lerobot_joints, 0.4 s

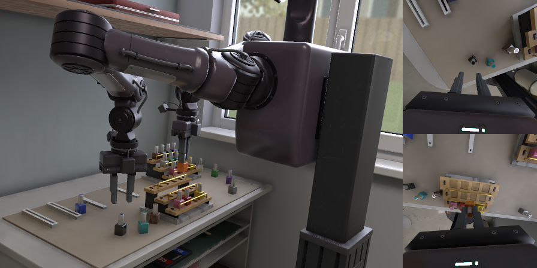R joints 112 12 -109 108 -70 15 -16, 397 6 179, 1 0 -100, 36 -93 0, 13. L joints 118 69 -131 130 -72 -2 -53, 345 279 118, 0 0 -100, -35 -94 0, 29. Torso joints 745. Base. Camera -401 857 470, 64 -75 -18, -74 -66 9
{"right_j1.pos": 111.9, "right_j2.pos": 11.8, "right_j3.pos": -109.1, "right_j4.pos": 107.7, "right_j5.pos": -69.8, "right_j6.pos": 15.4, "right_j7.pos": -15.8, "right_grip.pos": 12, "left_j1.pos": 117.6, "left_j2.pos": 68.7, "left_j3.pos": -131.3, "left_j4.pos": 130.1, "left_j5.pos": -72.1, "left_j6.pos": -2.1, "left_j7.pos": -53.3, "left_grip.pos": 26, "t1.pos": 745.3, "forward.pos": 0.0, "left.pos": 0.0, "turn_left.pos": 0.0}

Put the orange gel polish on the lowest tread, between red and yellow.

{"right_j1.pos": 106.9, "right_j2.pos": 14.1, "right_j3.pos": -111.9, "right_j4.pos": 115.3, "right_j5.pos": -67.3, "right_j6.pos": 7.3, "right_j7.pos": -6.2, "right_grip.pos": 8, "left_j1.pos": 117.7, "left_j2.pos": 68.8, "left_j3.pos": -131.2, "left_j4.pos": 130.0, "left_j5.pos": -72.2, "left_j6.pos": -1.9, "left_j7.pos": -53.3, "left_grip.pos": 26, "t1.pos": 744.0, "forward.pos": -0.2, "left.pos": 0.0, "turn_left.pos": 0.0}
